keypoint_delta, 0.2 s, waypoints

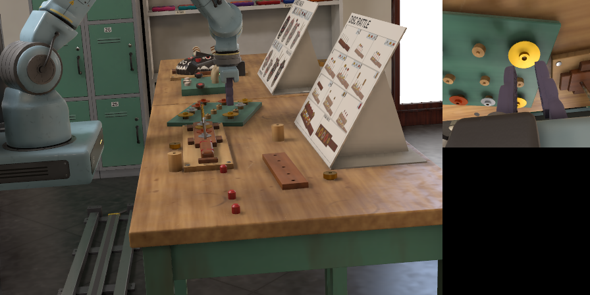R 1 344 1861, 0 100 0, 6 0 -100, 21. Base. Camera 405, -1 25 97, 100 6 0

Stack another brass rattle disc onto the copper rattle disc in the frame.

R500503500502500500502500500 B500500500
